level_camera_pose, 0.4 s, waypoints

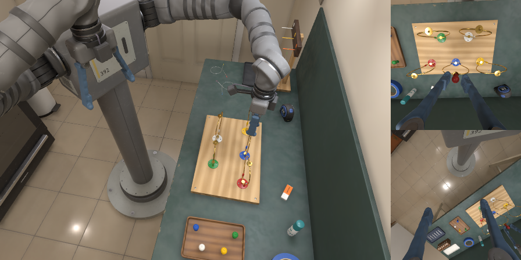R -229 452 487, 0 100 0, 65 0 76, 124. L 201 660 523, 0 100 -1, 38 0 93, 29. Camera 863, 0 79 61, 100 0 0
R443613372500600500565500576124 L550665381500600499538500593029

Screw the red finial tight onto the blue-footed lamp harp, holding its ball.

L550665381500600500447500585029
